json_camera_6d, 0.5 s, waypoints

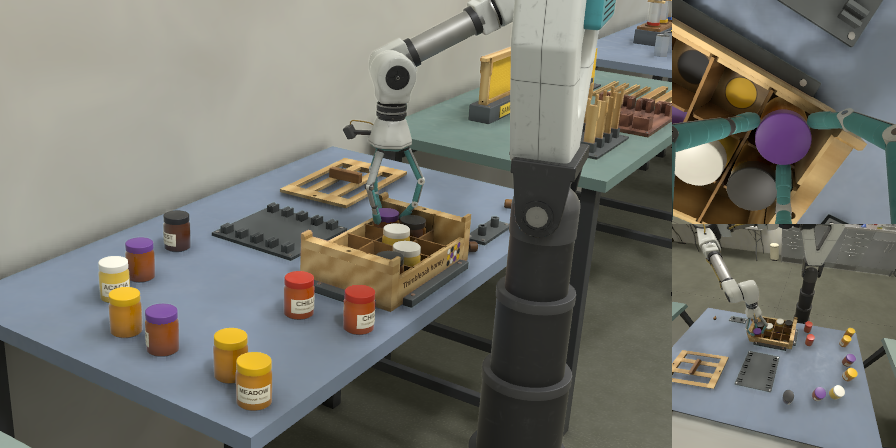R 103 -20 1999, -3 93 37, 57 -29 77, 52, tips 0 -32 199, 28 16 199, -28 16 199. Base. Camera 800, 3 -93 -37
{"arm": {"position": [0.103, -0.020, 1.999], "rotation": [-0.818, -0.231, 0.527, 0.575, -0.286, 0.767], "gripper": 0.052, "thumb": [0.000, -0.032, 0.199], "index": [0.028, 0.016, 0.199], "middle": [-0.028, 0.016, 0.199]}, "base": [0.000, 0.000, 0.000]}

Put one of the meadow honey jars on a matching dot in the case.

{"arm": {"position": [0.072, -0.037, 1.924], "rotation": [-0.818, -0.231, 0.526, 0.574, -0.285, 0.768], "gripper": 0.055, "thumb": [0.000, -0.034, 0.199], "index": [0.028, 0.017, 0.199], "middle": [-0.030, 0.016, 0.200]}, "base": [0.000, 0.000, 0.000]}
